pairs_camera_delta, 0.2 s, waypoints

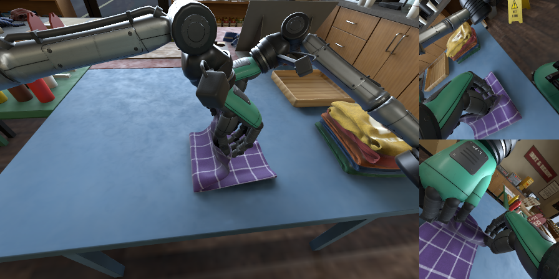R 22 -74 446, -27 70 67, -95 -9 -28, 0, tips 16 43 122, 21 57 125, 4 56 125, -13 51 122, -28 53 110. L 38 21 354, -21 72 67, -97 -6 -25, 0, tips 16 -43 122, 21 -58 125, 4 -56 124, -12 -53 122, -28 -54 109. Base. Head -6 30. Camera 377, 3 -70 -71

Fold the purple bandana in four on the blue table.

R: position x=+20 y=+12 z=+17 rotation rx=-0.4 ry=-1.8 rz=+1.4 thumb thumb_x=+0 thumb_y=+10 thumb_z=-4 index index_x=-1 index_y=-9 index_z=-3 middle middle_x=+1 middle_y=-3 middle_z=-2 ring ring_x=+0 ring_y=+0 ring_z=+0 little little_x=+0 little_y=+0 little_z=+0 | L: position x=+22 y=+11 z=+16 rotation rx=+0.0 ry=-1.2 rz=+1.2 thumb thumb_x=+1 thumb_y=-10 thumb_z=-4 index index_x=+0 index_y=+9 index_z=-3 middle middle_x=+0 middle_y=+2 middle_z=-1 ring ring_x=+0 ring_y=+0 ring_z=+0 little little_x=+0 little_y=+0 little_z=+0 | base forward=+0 left=+0 turn_left=+0.0
